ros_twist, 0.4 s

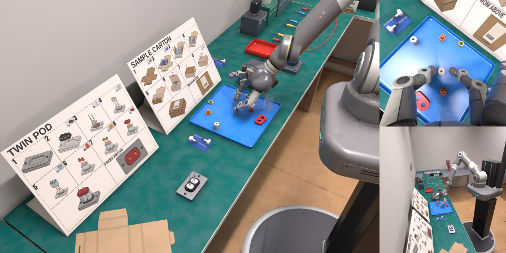R 426 -274 63, 53 14 -84, 34 -94 6, 29, tips 0 -28 176, 30 124 157, 0 25 178, -30 125 157. Camera 289 750 880, 23 -69 -68, -95 -31 -1

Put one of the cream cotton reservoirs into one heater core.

twist: {linear: {x: -0.001, y: 0.003, z: -0.033}, angular: {x: -0.03, y: 0.01, z: 0.00}}
gripper: {position: 0.030}
thumb: {thumb_x: 0.000, thumb_y: 0.000, thumb_z: 0.000}
index: {index_x: 0.000, index_y: 0.000, index_z: 0.000}
middle: {middle_x: 0.000, middle_y: 0.000, middle_z: 0.000}
ring: {ring_x: 0.000, ring_y: 0.000, ring_z: 0.000}
